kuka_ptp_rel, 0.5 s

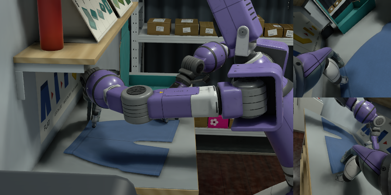R joints 132 78 -107 140 -103 40 -172, 395 -140 18, 5 8 -100, 54 84 10, 44, tips 15 17 125, 21 75 125, 4 76 125, -12 76 122. L joints 118 16 -82 61 94 -58 -34, 660 -23 16, 11 5 -99, -30 95 2, 40, tips 15 -19 124, 21 -75 125, 4 -74 125, -12 -74 122. Torso joints 276. Base. Camera 10 1414 655, 28 -90 -33, -95 -30 1

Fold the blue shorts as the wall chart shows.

R: PTP_REL {A1 -0.05, A2 0.12, A3 0.10, A4 0.05, A5 0.07, A6 0.04, A7 -0.11}
R: GRIP(9.4)
R: SET_thumb({thumb_x 0.6, thumb_y 14.5, thumb_z -2.3})
R: SET_index({index_x 0.0, index_y -11.8, index_z -1.5})
R: SET_middle({middle_x 0.0, middle_y -8.8, middle_z -0.8})
R: SET_ring({ring_x 0.0, ring_y -7.4, ring_z 0.0})
L: PTP_REL {A1 0.05, A2 0.05, A3 -0.01, A4 0.21, A5 -0.07, A6 0.01, A7 0.20}
L: GRIP(0.0)
L: SET_thumb({thumb_x 2.6, thumb_y -24.3, thumb_z -6.8})
L: SET_index({index_x 0.0, index_y 15.8, index_z -3.9})
L: SET_middle({middle_x 0.0, middle_y 10.5, middle_z -3.0})
L: SET_ring({ring_x 0.0, ring_y 4.7, ring_z 0.0})
